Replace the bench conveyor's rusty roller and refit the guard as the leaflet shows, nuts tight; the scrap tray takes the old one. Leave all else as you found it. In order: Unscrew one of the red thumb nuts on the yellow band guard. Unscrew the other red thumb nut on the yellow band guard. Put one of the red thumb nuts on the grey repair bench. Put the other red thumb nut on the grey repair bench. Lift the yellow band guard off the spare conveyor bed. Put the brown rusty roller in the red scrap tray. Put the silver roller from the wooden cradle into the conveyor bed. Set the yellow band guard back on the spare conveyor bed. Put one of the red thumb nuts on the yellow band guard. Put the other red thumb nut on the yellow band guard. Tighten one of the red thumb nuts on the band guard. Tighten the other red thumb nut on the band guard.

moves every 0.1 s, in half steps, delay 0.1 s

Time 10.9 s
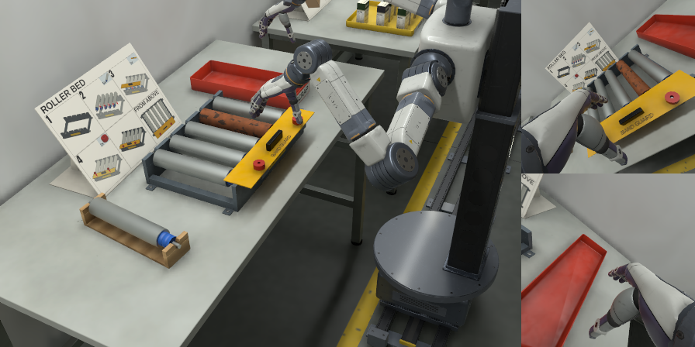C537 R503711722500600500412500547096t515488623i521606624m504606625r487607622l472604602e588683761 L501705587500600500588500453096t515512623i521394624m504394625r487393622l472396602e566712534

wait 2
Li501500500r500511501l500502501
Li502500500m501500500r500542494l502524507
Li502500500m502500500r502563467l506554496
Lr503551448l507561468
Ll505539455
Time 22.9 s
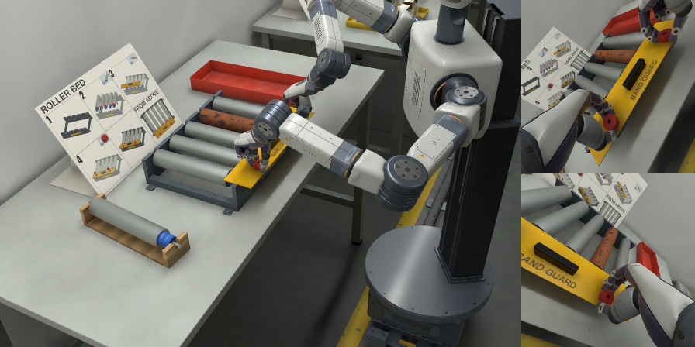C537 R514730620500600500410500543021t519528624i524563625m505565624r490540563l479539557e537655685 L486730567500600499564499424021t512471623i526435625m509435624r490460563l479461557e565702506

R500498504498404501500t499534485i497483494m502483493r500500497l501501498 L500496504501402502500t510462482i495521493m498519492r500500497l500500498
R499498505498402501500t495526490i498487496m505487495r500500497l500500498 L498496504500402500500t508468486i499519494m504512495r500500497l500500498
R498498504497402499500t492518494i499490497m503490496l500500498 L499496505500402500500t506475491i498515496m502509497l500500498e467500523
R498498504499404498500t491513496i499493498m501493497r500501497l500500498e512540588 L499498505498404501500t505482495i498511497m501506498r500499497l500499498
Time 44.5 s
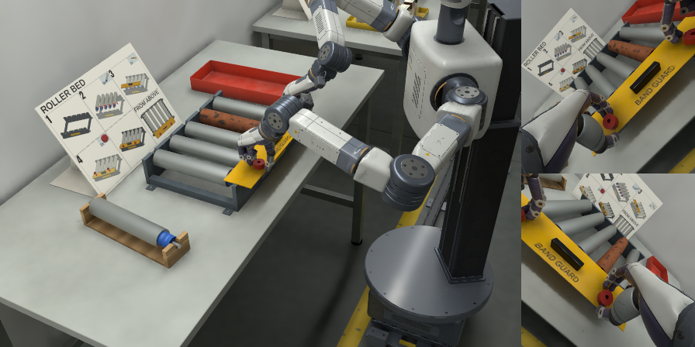C537 R514728620500600499412500548036t515521625i524572625m506573626r490540565l479539559e537655688 L487728567501600499561499421037t515479624i523427625m506428625r490460566l478461559e566701505

R502500499502606499500 L498500501501608502500
R502500499502608499500t500502500m500498500 L500500500502608499500i500501500e437500562
R502500499500610500500t500505500i500496500m500494500e472560452 L498502501500612500500t500491500i500505500m500504500e428482576
R500502500500608500500t500505500e467574471 L497500502500610500500
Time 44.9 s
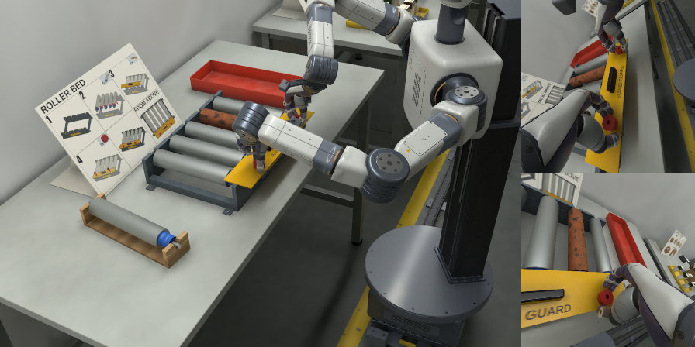C537 R514728620499600500464500593035t515522625i524572625m506572626r490540566l479539559e537656675 L487728567500600500496500400036t515479624i523428625m506428625r490460566l478461559e557702514

R499504503501552497500t500505500i500496500m500494500 L497498502500552500500t500497500i500505500m500504500
R500500500500466500500t500500499i500496501 L501500502497466499500t500502500i500505500m500504500
R503498498498408501500t500500499i500496500m500500499e524444525 L505500497497408499500t500490498i499506499m500504499r500500499
R503498498500392500500t501522494i499492498m500490496r500500499l500500499e529434539 L505498497500392500500t503469489i498514495m500512495r500500497l501500498
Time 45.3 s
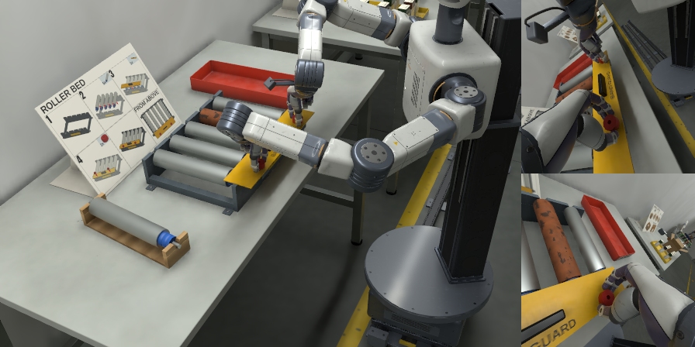C537 R514729620500600499466500594027t516524624i524566626m506567626r490540566l479539559e535660674 L487729567500600500492500400027t515475624i524434626m506433625r490460566l478461559e554701517

R500498500500392500500t504539484i497484493m499481491r500500497l500500497 L501498497501390502500t506454477i497522491m499521489
R498500501500392500500t506549474i496477490m499474487l501500497 L497500499500390500500t508454474i497524490m499525487r500500497l501499497e565486441
R499498503500398500500t505546476i497478491m499476488r500500497 L498498501500396500500t507456477m499525488r500500497
R499498503500402500500t504545477r500500497l501501498 L498498501499400503500t507458479m499523489l501499498
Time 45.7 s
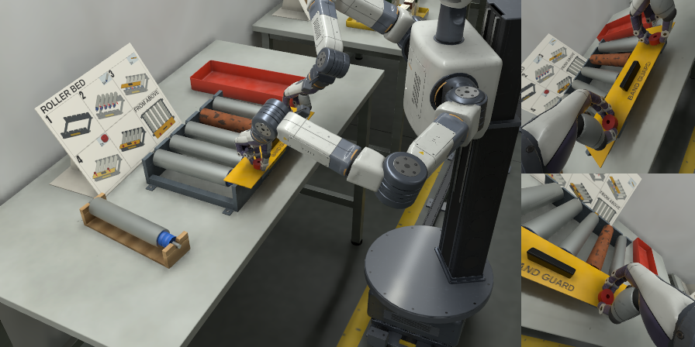C537 R515728620500600500409500542021t518528624i522566625m502564625r490540563l479539557e537655689 L487729567501600500566499425022t515470623i525434625m506433625r490460562l479460556e567699505

R497500502500404500500t502541480i499481493m503481491l500500498e506512594 L497498499499402503500t506464483i496520493m500520492r500500497l500500498
R497500502500404500500t499535484i498484494m506487494r500500497l500500498 L497498499501402502500t504469487i497517494m503514494l500500498e500488500
R497498502498402501500t496528489i498488496m506490496r500500497l500500498 L497500499500400500500t502476491i498514496m503510496r500499497l500500498e480496514
R496500500498402501500t494520493i498492498m503492497l500501498 L498500501500402500500t501482494i498511497m501508497r500499497l500499498
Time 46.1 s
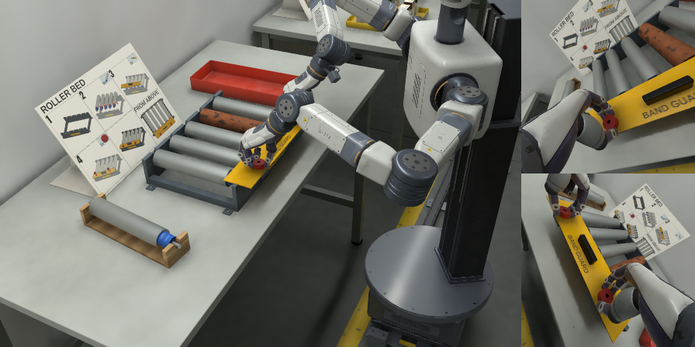C537 R515728620500600501402501480021t519529624i525566625m503564625r490540560l479540554e538658703 L487728567500600500598500478022t516471624i525434625m505434625r490460560l479460554e569697504

R496500500497404499500t496515496i498494499m501493498r500500498e512538576 L498500501500402500500t501487497i498508498m500506498
R496500500499410498500t500507499i499498500m500496499r500501500 L497500499500408500500t501494499i499504499m500503499r500501500
R497500499499418498500t503500500i500501500m499499500r500500501l500499501 L499500498499416498500t501500500i500499500m499500500r500501502l500501501
R497500499497424499500t503498500i500502500m499501500 L499500498499424498500t501501500i500497500m500498500
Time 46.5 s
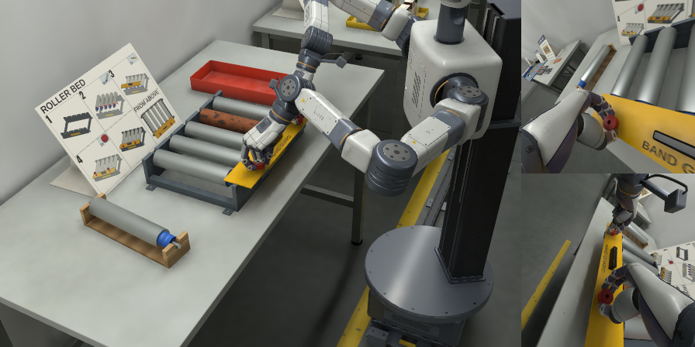C537 R515728620500600501438501422024t516527625i524567625m505566626r491540558l479540553e540665720 L487728567499600501589500546024t516473624i525434625m506434625r490460558l478459552e560695511

R497500499497452499500t502497499i500504499m499504499 L499500498497450499500t500503499i500495500m500495500
Rt499494500i500507500m500507500r500500502l500500502 L500500500t501506499i500493500m500493500r500500502l500500502
R499500498t497494500i500506500m502506500l501499502 Lt500505500i499497500m501496500l501501504
Rt497497500i499501500m502503500r500500502l501499503 Lt500503500r500500502
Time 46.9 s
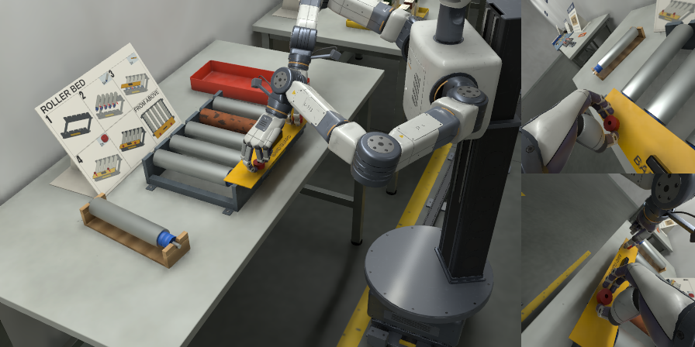C537 R514728620500600500463500407037t517521624i525573625m504572625r491540561l479539555e539673724 L487728567500600500571501570037t516479624i525427625m506427625r490460561l478460555e553694518

Rt498500500i499499500r500500502 Lt499500501r500500502l501501504
Rm501500500l500500502 Lr500500502l500500502
Rr500500502l500500502 Lr500500502l500500502
R501502502r499500502 L501502502t500499500r500500502
Lr500500502
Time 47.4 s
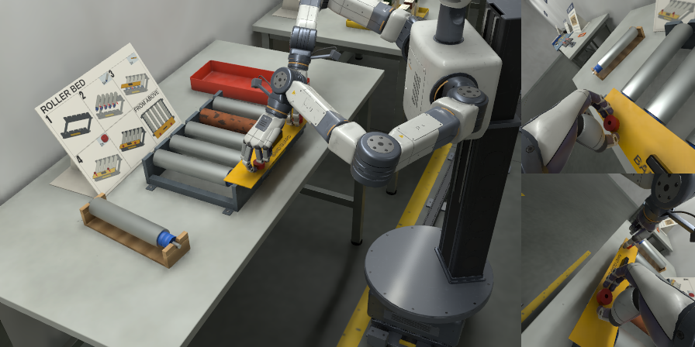C537 R514728620500600500462500407037t515521624i524572625m506573625r491540563l479538558e539673724 L487728567500600499572500570037t515479625i524428625m506427625r490460564l479461559e553694518

Rr500500502l500500501
L498500501r500499502
Rl500501501
R500500500500514500500 L500500500500514500500
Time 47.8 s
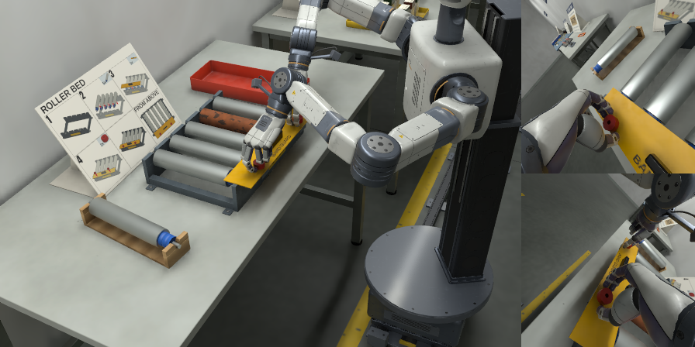C537 R514728620500600500462500407037t515521624i524572625m506573625r490540565l479538559e539673724 L487728567500600499572500570036t515479625i524428625m506427625r490460565l479461559e553694518

R500500500500546500500 L500500500500546500500
R502500499500570500500e503464477 L501500497502572499500
R502498499500584500500 L502498496502586499500
R501498497500592500500 L502500499501590502500e556506449
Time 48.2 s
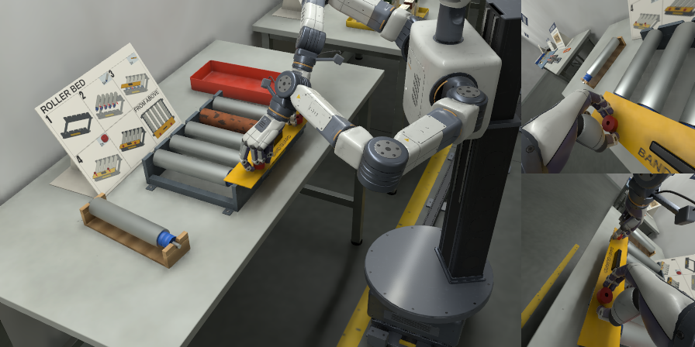C537 R514729621500600500432500427037t515521624i524572625m506573625r490540566l479539560e539666720 L487728567501600500592499538036t515479625i524428625m506427625r490459566l479461559e561696510

R497500499500598500500 L500502500501596502500
R499500498503598501500 L500500500503598501500
R499500498503600501500 L499500498502600499500
R499500498502600499500 L499498498503600501500
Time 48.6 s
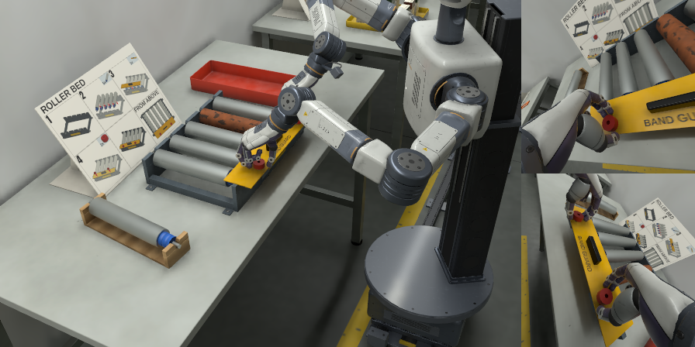C537 R514728621500600500401500489037t515521624i524572625m506573625r490540566l479539560e537658702 L487729568501600499595499469036t515479625i524428625m506427625r490459566l479461559e568699504

R500500500502598499500 L499498498503598501500
R501500502502600499500 L498500501503600501500
R500500500502604499500 L498500501500604500500
R502502499502606499500e500506419 L500500500500606500500
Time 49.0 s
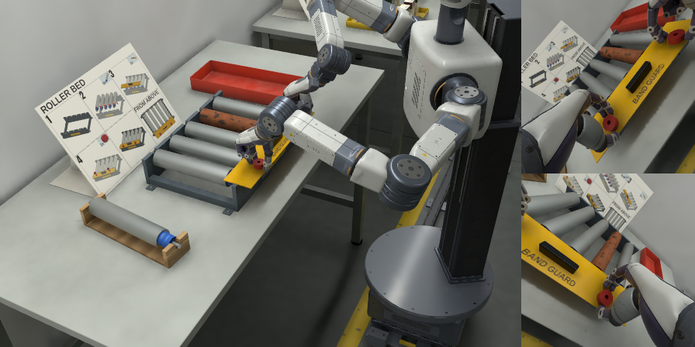C537 R514728621500600499419500559037t515521624i524572625m506573625r490540566l479539560e536657683 L487728567500600500550500413036t515479625i524428625m506427625r490459566l479461559e563702508

R502502499502610499500t500504500i500497500m500497500 L500500500500610500500t500496500i500504500m500503500
R502500499500610500500t500505500i500496500m500495500e479552452 L500500500500612500500t500495500i500505500m500505500e428486579
R500500500500602500500t500505500i500496500m500495500 L499500503500604500500t500495500i500505500
R499502503501536497500t500504500i500496500m500495500 L498500504500536500500t500495500i500505500m500505500
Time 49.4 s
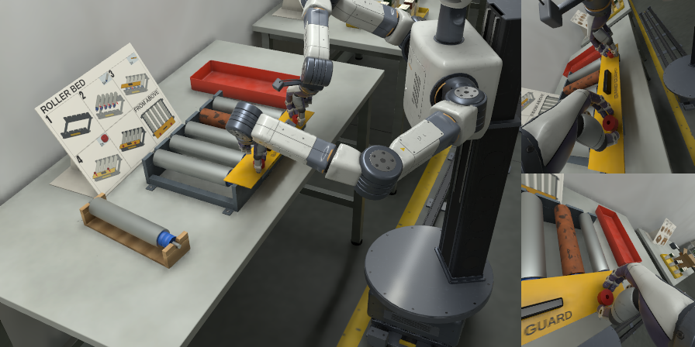C537 R514728620499600500477500597031t515524624i524570625m506570625r490540566l479539560e535661673 L487728567500600500482500402030t515476625i524431625m506430625r490459566l479461559e552702519

R500500500500452500500t500499500i500496500m500496500e512470509 L500500500497452499500t500495499i499503500m500502500
R503498498500402500500t500505499i500499500m500498499e526440529 L504498495497402499500t502474491i498512496m499510496r500500498l500499498
R504498500500388500500t501526492i499490497m500489495r500501498l500500498 L505498497500390500500t506459481i497521492m499518492r500500497l501500497
R501500502500390500500t504543481i497481493m499480490r500500497e510472566 L503498501500390500500t508460481i497522491m499519491l501500497e571494431
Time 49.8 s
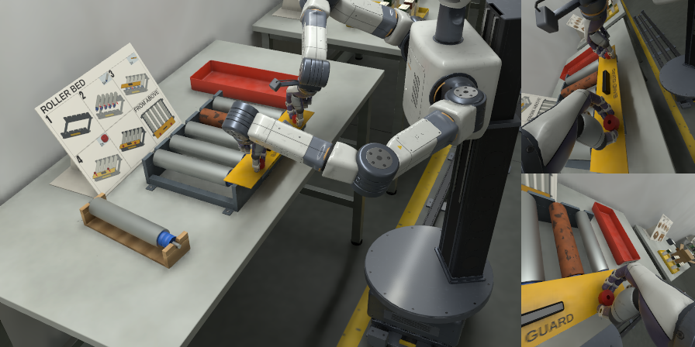C537 R514729620500600500453500588026t516525624i524566625m506567625r490540565l479539560e537657678 L486729567500600500507500400024t513472624i524433626m506434625r490459565l478461558e558703512

R498498504500396500500t505547475i497477491m499477488l501500497 L502498503500394500500t508462483i497523492m500520491r500500497l501499497
R499498503500400500500t505545476i497479491m499478489r500500497 L502498503501398502500t508465485i497521493m500517493r500500497l501500498
R499498503498402501500t504545477i497479492m499478490r500500497l501501498 L502498503501400502500t508469488i497518494m500514494r500500497l500500498
R498498504498402501500t503539482i497483494m499482492l500500498 L502498503500400500500t509476492i497513496m499511496r500500497l500500498
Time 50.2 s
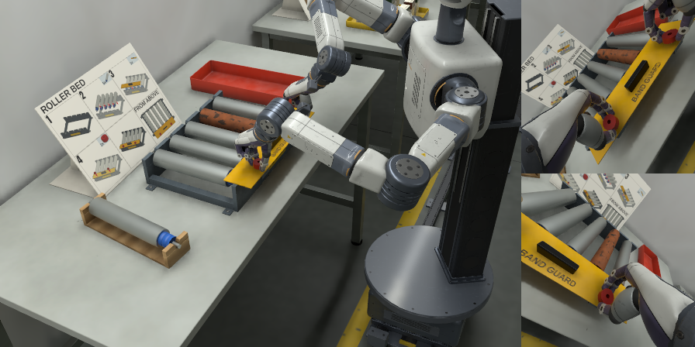C537 R515729620501600500404501530022t516528624i524564624m505565624r491540562l479539556e537656695 L486729567500600500575500434022t511471624i525434625m507434625r490460562l479460555e569700504

R498498504500404500500t502532487i498486495m501485494r500500497l500500498e508524597 L502498503498402501500t509483495i497510497m499508497l500500498e492492507
R498498504500402500500t499526491i499489497m503489496l500500498 L500498504498400501500t508488497i498508498m500505498r500499497l500499498
R498498504498404501500t498519494i499492498m502492497r499501497l500501498 L500498504498402501500t506490497i498508498l500499498
R498498504497404499500t498513497i499495499m501494498e515534577 L500498504498402501500t504490498m500504499
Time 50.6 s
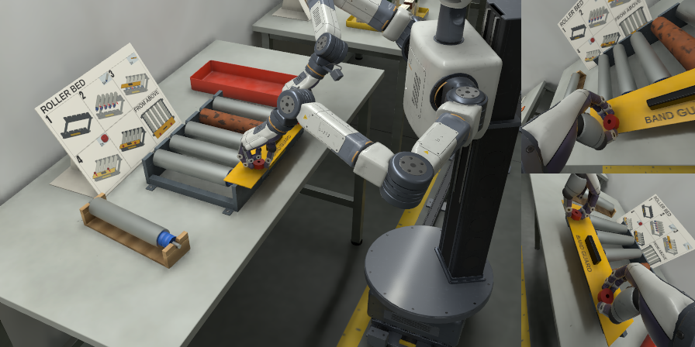C537 R515729620500600501405501467022t517527624i524565625m505565625r491540559l479540554e538660710 L487729567501600500600499491024t515472624i524433626m506434625r490459559l479460553e567698505

R497500502497410499500t500505499i499498499m499497499r500500501l501500500 L499498505498408501500t501496499i500503499m500502499r500500501l500501500
R498500501497418499500t501500500i499500500m499499500l500499501 L499498505498418501500t499500500i500499500m500499500l500501501
R497498502497436499500t501498500i500502500m499502500 L498498504498434501500t499502500i500497500m500497500r500501501e459480545
R497500502497494499500t500496500i500504500m499504500e499512505 L498498504498492501500t500504500i500495500m500495500e498474504
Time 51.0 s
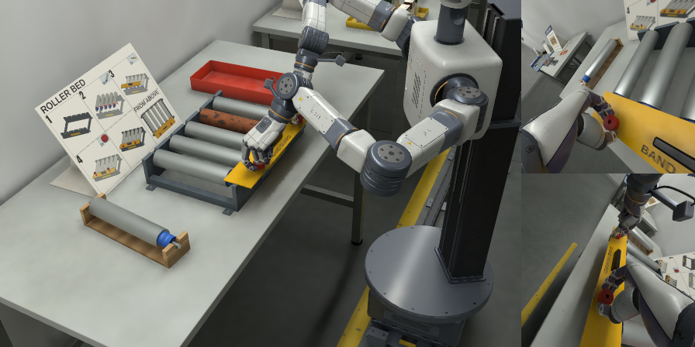C537 R515728620499600501446500416025t517526625i524567625m505566626r491540559l479540553e539669722 L487728567500600501584499554026t514474624i524432626m506434625r491459558l478460552e556696514

R500500500499552498500t498493500i500507500m500507500r500500502l500500502 L500498500498550501500t501506500i500495500m500494500r500500502l500500502
R503500498502580499500t498495500i500507500m501505500 L504498495500578500500t501504500i500498500m500495500r500500504l500499504
R502498496500590500500t498498500m501502500 L502498496501590502500t501501500m500499500r500501504l500500504
R499500498500596500500i500499500r500500502l500500502 L499502498501594502500l500500503
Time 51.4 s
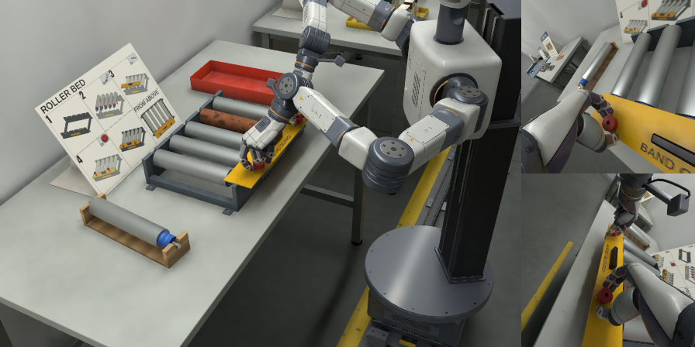C537 R515728621500600500423500436039t516520625i524575625m506573626r491540561l478540555e539663717 L487728567501600500596499527038t515480624i524427626m506427625r491460562l478460555e563696508

R497500499500598500500t499501500 L497500499500598500500r499500502
R497500499500600500500i500497500r500500502e493458400 L499500498500600500500l500500502
R499500498502602499500r500500502l500500502 L499498498501600502500r500500502
R499500498503602501500t500501500m501500500 L499498498501600502500r500500502
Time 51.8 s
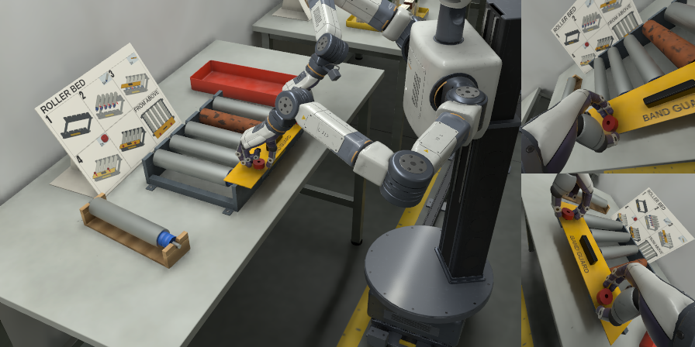C537 R514728621501600499400500493037t515520625i524573625m506572626r491540563l478540557e538657703 L487728567501600499594499465036t515479624i524428626m506428625r490460564l478460558e568698504

R500500500503602501500r500500502 L498500501503602501500
R500500500502606499500r499500502l501499501 L498500501503606501500l501501501
R500502500502608499500e498508416 L498502501501608502500
R500502500502608499500t500502500i500499500m500498500 L498500501500608500500t500499500i500502500
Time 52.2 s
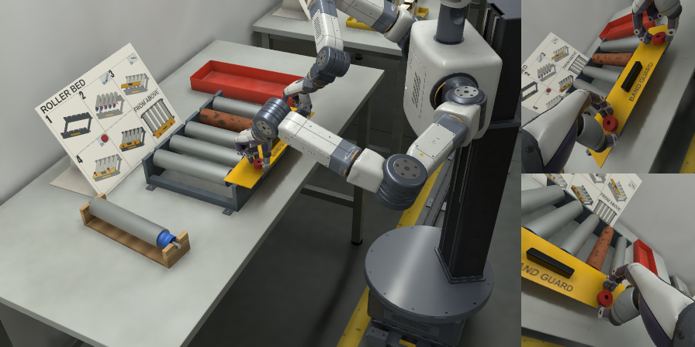C537 R514728621500600499423500564036t515521625i524572625m507572626r490540565l478539559e537655683 L487728567500600500544500410036t515479624i524428626m506428625r490460566l478460559e563702508

R502500499500610500500t500505500i500495500m500494500e476556454 L500500500500610500500t500495500i500506500m500504501e428482576
R500500500499608498500t500505500e467572471 L498500501500610500500
R499502503501554497500t499505500i500495500m500494500 L498500501497554499500t500495500i500506500m500505500
R500500500500466500500t500501500i499500500m500499500e507484508 L501500502497468499500t500499500m500505500
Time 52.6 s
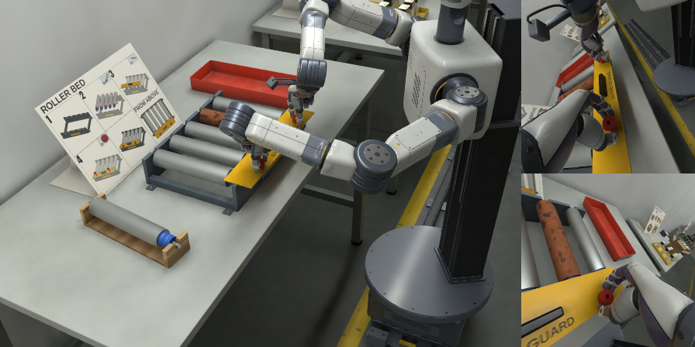C537 R514728620500600500498500600028t515524625i524568625m507568626r490540566l479539559e533665672 L486728568500600501461501408029t515476625i524433626m506431626r490460566l479461560e548699524

R505498497501408502500t502523493i498491497m499490496r500501499l500501499e527442523 L505498497497410499500t501479494i498511497m500510496r500499499l500500499
R506498499501392502500t504540482i498482493m499482491r500500497l501500497e526444541 L505498497500392500500t505461484i497520493m500517492r500500497l500500497
R502498503502392499500t503544477i498479492m499478488l501500497 L500498500500390500500t507456478i497523490m499520489l501500497
R500498504499392498500t501540480i498481493m499478489r500500497l501500497 L501498502500390500500t507462483i497521492m499518491r500500497
